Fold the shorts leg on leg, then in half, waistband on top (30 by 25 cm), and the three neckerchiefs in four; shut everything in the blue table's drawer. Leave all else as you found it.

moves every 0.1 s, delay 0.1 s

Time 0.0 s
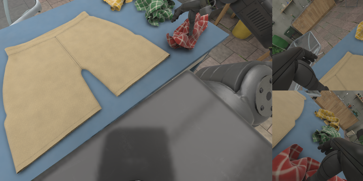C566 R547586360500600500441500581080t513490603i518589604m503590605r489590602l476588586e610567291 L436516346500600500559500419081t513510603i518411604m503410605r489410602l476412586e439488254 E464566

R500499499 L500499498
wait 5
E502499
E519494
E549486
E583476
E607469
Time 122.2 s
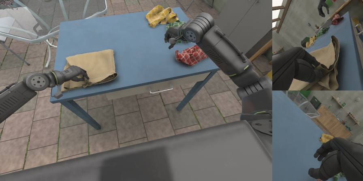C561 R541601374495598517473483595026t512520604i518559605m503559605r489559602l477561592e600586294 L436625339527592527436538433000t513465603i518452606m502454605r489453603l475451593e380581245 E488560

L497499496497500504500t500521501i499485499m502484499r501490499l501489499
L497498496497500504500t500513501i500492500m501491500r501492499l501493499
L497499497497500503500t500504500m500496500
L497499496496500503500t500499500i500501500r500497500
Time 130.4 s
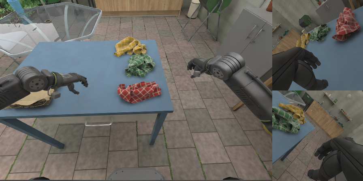C552 R567604356497597525490475596038t512514604i518565605m503565605r489565602l477567592e615589262 L437613342507599510440512421042t513488604i517433606m503433605r490433602l477432592e376568260 E500552

R483507468517491503500 L540498515498506502500
R480509468518490504500 L543497517498506502500
R477510469518490504500 L545497517498507503500
R475511471518491505500 L546498518498507503500
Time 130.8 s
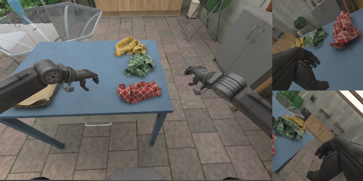C552 R561606346490590543481456588040t512513604i518566605m503566605r489566602l477568592e618590248 L450613347506600507434509425044t513489604i517432605m503433605r490432602l477431592e384575273 E500552

R473511473519492505500 L546498518498507503500
R472513476519493506500 L544498518498507502500
R471513478518494506500 L543497516498506502500
R471514481517495506500 L540498515498506502500
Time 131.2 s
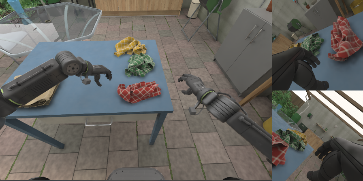C552 R552610338481578560477437575040t512513604i518566605m503566605r489566602l477568592e611601235 L464613353503600503428504431044t513489604i517432605m503433605r490432602l477431592e395579285 E500552

R472513484515495505500 L537497513498505502500
R474512488513495504500 L532498512498505502500
R477510491511496504500 L526498510e524497520
R485507494 L517499506500503501500
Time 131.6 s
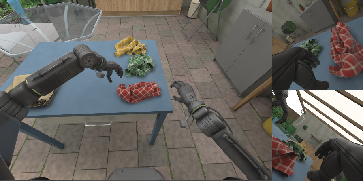C552 R542614334473566571477424561040t512513604i518566605m503566605r489566602l477568592e600612226 L476612358500600500424500435044t513489604i517432605m503433605r490432602l477431592e405579294 E500552

R492503497504499502500
hold
hold
hold
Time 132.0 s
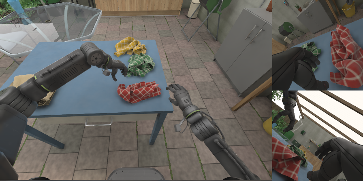C552 R540615333471561573478421557040t512513604i518566605m503566605r489566602l477568592e596614224 L480612359500600500423500437044t513489604i517432605m503433605r490432602l477431592e406579296 E500552

hold
hold
L499499499
hold
R501500499
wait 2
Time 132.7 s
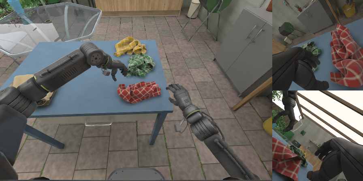C552 R540615333471561573478421557040t512513604i518566605m503566605r489566602l477568592e596614224 L479612359500600500423500437044t513489604i517432605m503433605r490432602l477431592e406579295 E500552

R500499499
hold
Rt500503500i500497500m500498500r500497500l500496500 L500499500500499500500t500497500i500503500m500503500r500503500l500502500
R499500501501498500500t500506500i500495500m500495500r500495500l500494500 L500501500500496500500t500494500i500505500m500505500r500505500l500504500
R499501503501495500500i500495500r500495500 L501502500500493500500i500505500m500505500r500505500l500504500
R499503505502493501500t500502500i500499500m500498500r500496500l500497500 L501504499500489500500t500496500i500506500m500505500r500505500l500504500
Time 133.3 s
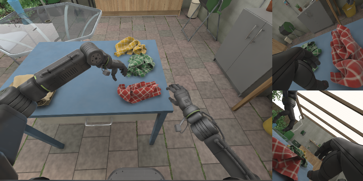C552 R540615333470561573477421557033t512516604i518562605m503562605r489562602l477563592e597614225 L479612359500600500424500435037t513485604i517436606m503436605r490436602l477433592e406579295 E500552

R500504506502491501500t501510498i500495499m500498499 L502505499500486500500t499500500i500501500m500501500r500504500l500505500
R500504507502490502500t500501500i500498500m500498500 L502507499500483500500t500490498i500506499m500503499
R499504508502489502500t501507499i500496500m500498500 L502508500500481500500t500499500i500502500m500502500l500501500
R499504509503488502500t501514496i500492498m500495499 L502508500500480500500t501494499i500505499l500501500
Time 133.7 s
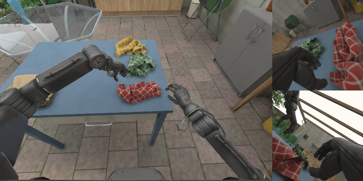C552 R539616336462559571473419552024t513522604i518558605m503560605r489560602l477561592e602611230 L480614359500600500436500423026t513479604i517441605m503440605r490440602l477439592e407581295 E500552

R499505509503488502500t500497500i500501500m500500501 L502508500500480500500t501486496i500508498m500505499
R499505509503488501500t499492502m500501501 L502508500500480500500t500502500i500499500m500501500
R499505509502488501500 L502508499501480500500m500499500
R499504509502488501500 L502508499501481500500t499509502
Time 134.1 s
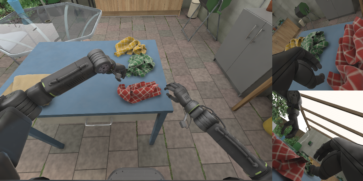C552 R538618339451556567468417546024t513522604i518558605m503559605r489559602l477561592e606607237 L481617359500600500455500411018t513474603i517445605m503443605r490441602l477439592e409584295 E500552

R499504508502489502500t500499500 L502507499501483500500e507501504
R499503506502491502500 L502506500500485500500e506496506
R499502505502493501500 L501504500500488500500e504493506
R500501503501495500500 L500502499500492500500
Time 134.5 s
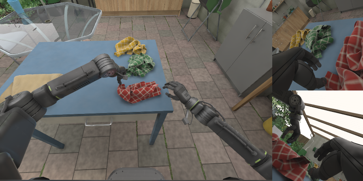C552 R538619341442553562464415539027t512520605i518559605m503559605r489559602l477561592e608604243 L481620359500600500473500404027t512481604i517442605m503441605r490441602l477439592e411583296 E500552

hold
L500499499
hold
hold
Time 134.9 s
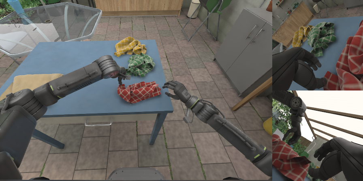C552 R538620342440553560463415538027t512520605i518559605m503559605r489559602l477561592e609604245 L482620360500600500478500402027t512481604i517442605m503441605r490441602l477439592e412583297 E500552

hold
hold
R499499499
R498499499
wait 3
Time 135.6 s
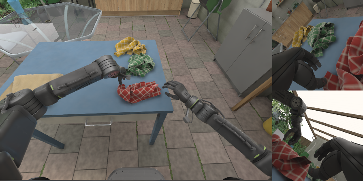C552 R537620342440553560463415538027t512520605i518559605m503559605r489559602l477561592e608604245 L482620360500600500478500402027t512481604i517442605m503441605r490441602l477439592e412583297 E500552

R497500501 L500503499
R494501504 L500507499e499497501
R490502508 L500511499e499496502
R488502511 L499513499e498496501
R486502512 L499515499
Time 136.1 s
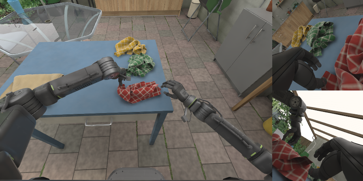C552 R535620345440553560463415538027t512520605i518559605m503559605r489559602l477561592e607605247 L482623360500600500478500402027t512481604i517442605m503441605r490441602l477439592e411582297 E500552

R485502513 L499515499
R485502512 L499516499
R486502512 L499515499
R488501510 L499513499
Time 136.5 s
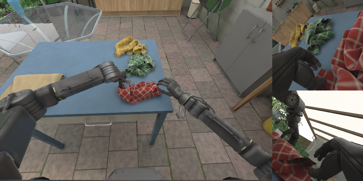C552 R530621349440553560463415538027t512520605i518559605m503559605r489559602l477561592e603607252 L482629360500600500478500402027t512481604i517442605m503441605r490441602l477439592e412584296 E500552

R490501509 L500510499
L500506499
L500503499
hold
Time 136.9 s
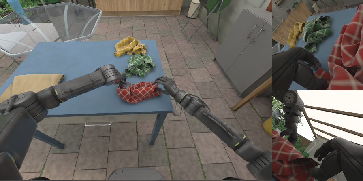C552 R528622352440553560463415538027t512520605i518559605m503559605r489559602l477561592e601608255 L482631360500600500478500402027t512481604i517442605m503441605r490441602l477439592e412585296 E500552

hold
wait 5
Rt500505500i500496500m500495500r500495500l500495500 Lt500495500i500504500m500504500r500505500l500505500
hold
Rt500505500i500496500m500494500r500495500l500495500 L499500499i500504500m500505500r500505500l500505500
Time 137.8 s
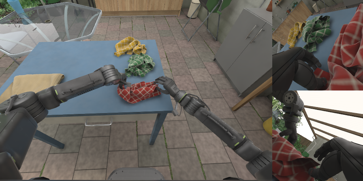C552 R528622352440553560463415538022t512522605i518557605m503556606r489557602l477559592e601608255 L482631360500600500478500402022t512478604i517443605m503443605r490443602l477442592e412585296 E500552

Rt500504500i500496500m500494500r500495500l500495500 Lt500497500i500504500m500505500r500505500l500505500
Rt500504500i500496500m500494500r500495500l500495500 Lt500497500i500504500m500505500r500505500l500506500
Rt500504500i500496500m500494500r500495500l500495500 Lt500497500i500504500m500505500r500505500l500506500
Rt500505500i500496500m500494500r500495500l500495500 Lt500497500i500505500m500505500r500505500l500506500
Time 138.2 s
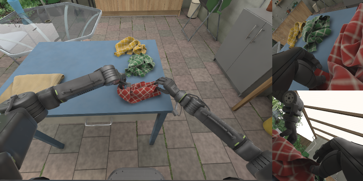C552 R528622352440553560463415538011t513527605i518552605m503549606r489551602l476552592e601608255 L481632360500600500478500402013t513474604i517448605m503449605r490449602l477449592e412585296 E500552

Rt500505500i500495500m500494500r500494500l500495500 Lt500496500i500505500m500505500r500505500l500506500
Rt500505500i500495500r500494500l501495500 L500499499i500505500m500505500r500505500l500506500
Rt500505500i500495500m500495499r500494500l501495500 Lt500496500i500505500m500505500r500505500l500506500
Rt500505500i500495500m500495499r500494500l500495500 Lt500496500i500505500m500505500r500505500l501505500
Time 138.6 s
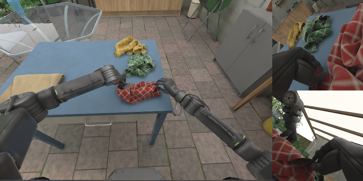C552 R528622352440553560463415538000t513533605i518546605m503543606r489544603l477546592e601608255 L481632360500600500478500402003t513470604i517454605m503455605r489456602l476456592e412585296 E500552

Rt500506499i500494499l500495500 Lt500496500i500505499m500505500r500505500
Rt500508499i500493498l500496500 Lt500496500i500506498m500505500r500504500
Rt501512497 Lt500495500
Rt503528487i498486494m501492496 Lt500494500
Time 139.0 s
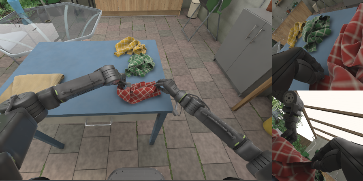C552 R528622352440553560463415538000t512533606i518544606m503541606r489539603l477540592e601608255 L481632360500600500478500402000t513468605i518460605m503460606r489461603l477460592e412585296 E500552

Rt506543474i497476488m502486492 Lt500492500
Rt508545470i495474486m502485491 Li500499500
Rt508542471 Lt502479491i499508497m501507496
Lt505462480i497518491m502512493
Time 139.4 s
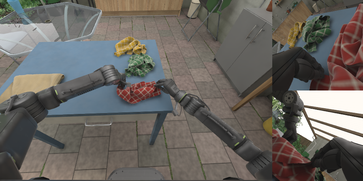C552 R528622352440553560463415538000t511540604i519543606m503541606r489539603l477540592e601608255 L481632360500600500478500402000t512466606i518458605m503460607r489462602l477460592e412585296 E500552

Ri496474485 Lt507455469i496525485m502515490
Lt507460471
R499500500 L500500499t507464473i496524486
Lt508473478m501507495
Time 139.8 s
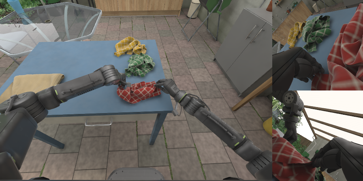C552 R528622352440553560463415538000t511540604i519543606m503541607r489539602l477540592e601608255 L481632360500600500478500402000t511445598i518463603m504470600r489462602l477460592e412585296 E500552

Lt508480484i497519489m500503499
L499500499
R499499499 L499500499i497520488
L499501499i497521487m501503497
R499499500
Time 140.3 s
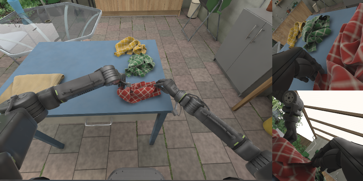C552 R528622352440553560463415538000t511540604i519543606m503541607r489539602l477540592e601608255 L481632360500600500478500402000t510444597i518463604m504470601r489462602l477460592e412585296 E500552

R499499500
L499500499
R499499499
hold
hold
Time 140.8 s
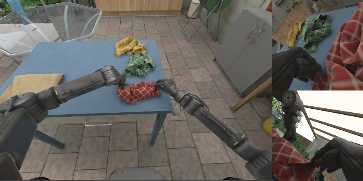C552 R527622352440553560463415538000t511540604i519543606m503541607r489539602l477540592e601608255 L481632359500600500478500402000t510444596i517464603m505471600r489462602l477460592e412585295 E500552

hold
R500497499500501500500 L499494498501499500500
R500493498499502499500 L498489498502499500500
R500489498498503499500 L497483497503498499500
R500487498498503498500 L496480496504498499500
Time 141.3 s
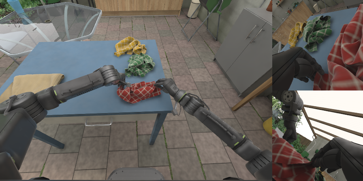C552 R527620352442554561463416539000t511540604i519543606m503541607r489539602l477540592e602607255 L481630359500600502479502402000t510444596i517464603m505471600r489462602l477460592e411585295 E500552

R500485498498504498500 L495477496504498499500
R501483498498504498500 L494475496504498500500
R501481498497505498500 L494473495505498499500e491489500
R502479498497505497500 L493471495505497499500
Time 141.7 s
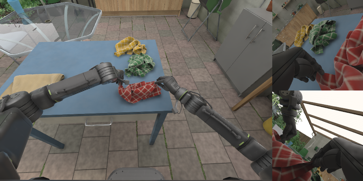C552 R528615352446557562463418543000t511540604i519544606m503541607r489539602l477540592e604605255 L479622358501600507482507402000t510444596i517465603m505471600r489462602l477460592e408583295 E500552

R502477498497505497500t508540471 L493468495506497499500
R501475498497505497500 L492466495506497499500e489483500
R502472499497506497500 L491464494507497499500e487474501
R502470499497508497500 L490463493508496499500e485465502
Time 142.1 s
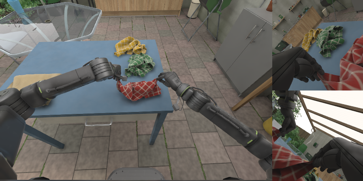C552 R529607351452561562463421549000t511541604i519544606m503541607r489539602l477540592e608600257 L477611357502599514485514402000t510444596i517465603m505471600r489462602l477460592e404577294 E500552

R502467499496509498500 L489461493509496499500e485462501
R502466499496509498500 L487460492509495499500e485462499
R503463499496509498500e509479515 L487459492510495500500e485460497
R503461499496509497500 L486458492510495500500e486458496
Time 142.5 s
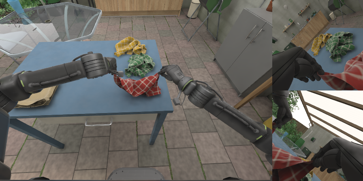C552 R530597352460565564466424556000t512541604i519544606m503541607r489539602l477540592e611594261 L473598355502597525491525404000t510444596i517465603m505471600r489462602l477460592e399564294 E500552

R504460500496510497500 L486457492510495500500e486458494
R504459500496510497500e502488515 L487457493510496499500e488460492
R504459500496510498500e499482520 L488457494510496499500e491461492
R503459499496510498500 L490458495510496499500e494461492
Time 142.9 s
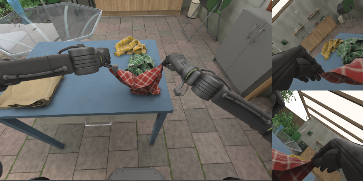C552 R532584352469570565470428563000t512541604i519544606m503541607r489539602l477540592e612588267 L469584354501593536496536407000t510443596i517465603m505471600r489462602l477460592e394551292 E500552

R503460499496509498500 L492459496509496500500e497462493
R503460500497508498500 L493459497508496500500e499461492
R503460500497507499500 L494459498508497500500e501461491
R503461500497507499500 L495460498507497500500e502461490
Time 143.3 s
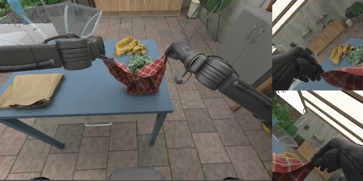C552 R533571352477573564476432569000t512541604i519544606m503541607r489539602l477540592e611582274 L466570353500589545500545411000t510443596i517465603m505471600r489462602l477460592e393538289 E500552

R502462499497507499500 L495462498507498500500e501464488
R502463499497506499500 L496464498507498500500e502469489
R502464499497506499500 L496465498507498501500e501471488
R503465499497506499500 L496466498506498501500e503473489
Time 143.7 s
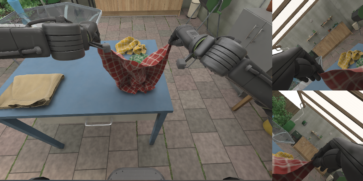C552 R534560352481575563480434572000t512541604i519544606m503541607r489539602l477540592e609578280 L465559353499586552502552414000t510443596i517465603m505471600r489462602l477460592e393529286 E500552

R502467499498506499500e493476518 L497468498506498501500e504473488
R502469499498505499500e497471515 L498470498505498500500e505474488
R502472499498505499500e499469512 L499473498505498500500e506475489
R502473499498504499500e498472510 L499475498505499500500e506477489
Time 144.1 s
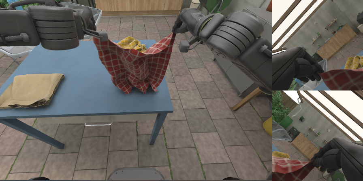C552 R535548352487577562484437576000t512541604i519544606m503541607r489539602l477540592e607567287 L464548353497582558504558418000t510443596i517465603m505471600r489462602l477460592e395518281 E500552

R502476500498504500500e498474508 L499478498504499500500e504483491
R501480500499503500500e499476506 L499481498504499500500e503489494
R500486499499502500500e500482503 L500487499
hold
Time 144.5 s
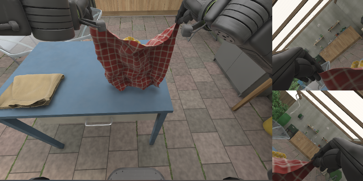C552 R535542353489579561487438577000t512541604i519545606m503542607r489539602l477540592e607559289 L463541353496579561505561421000t510443596i517465603m505471600r489462602l477460592e396513278 E500552

hold
hold
hold
hold
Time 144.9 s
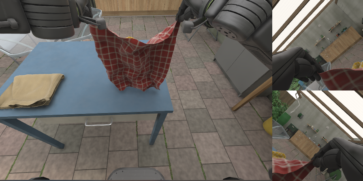C552 R535541353489579561487439578000t512541604i519545606m503542607r489539602l477540592e607558289 L464541353496579561505562421000t510443596i517465603m505471600r489462602l477460592e396513278 E500552

E500499
E500489
E500471
E500458
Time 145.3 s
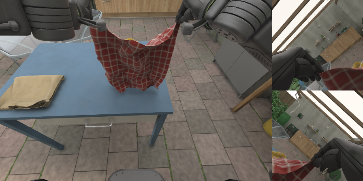C550 R535542352489579561487438578000t512541604i519545606m503542607r489539602l477540592e607559289 L464542353496579561505562421000t510443596i517465603m505471600r489462602l477460592e396514278 E500550

E500461
hold
hold
hold
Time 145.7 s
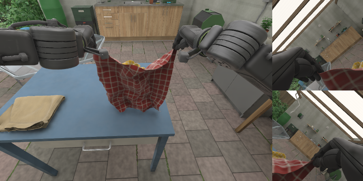C543 R535545351489579561487438578000t512541604i519545606m503542607r489539602l477540592e607562287 L464544351496579561505562421000t510443596i517465603m505471600r489462602l477460592e396516276 E500542

hold
hold
hold
hold
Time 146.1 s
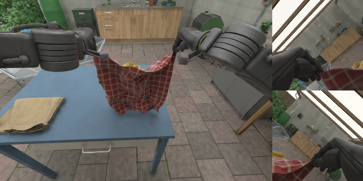C542 R535545351489579561487438578000t512541604i519545606m503542607r489539602l477540592e607562287 L464544351496579561505562421000t510443596i517465603m505471600r489462602l477460592e396516276 E500542

hold
hold
hold
Li498517489
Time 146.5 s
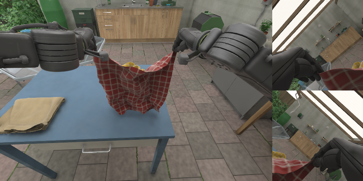C542 R535545351489579561487438578000t512541604i519545606m503542607r489539602l477540592e607562287 L464544351496579561505562421000t510443596i517465603m505471600r489462602l477460592e396516276 E500542

hold
hold
hold
hold
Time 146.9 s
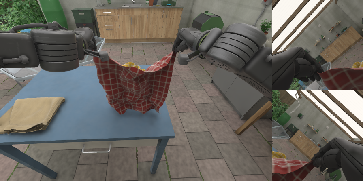C542 R535545351489579561487438578000t512541604i519545606m503542607r489539602l477540592e607562287 L464544351496579561505562421000t510443596i517465602m505471600r489462602l477460592e396516276 E500542

hold
hold
hold
hold
B499502500
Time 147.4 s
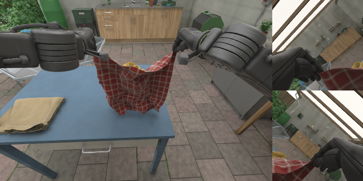C542 R535545351489579561487438578000t512541604i519545606m503542607r489539602l477540592e607562287 L464544351496579561505562421000t510443596i517465602m505471600r489462602l477460592e396516276 E500542

B497508500
B493519500
R497498498 B488532501
B484543501
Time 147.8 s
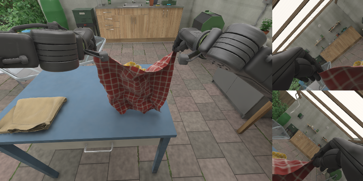C543 R535545350489579560487439578000t512541604i519545606m503542607r489539602l477540592e604562286 L463544351496579561504561421000t510443596i517465602m505471600r489462602l477460592e394516275 E500542

B481551501
B479557501
B477561501
B477562501
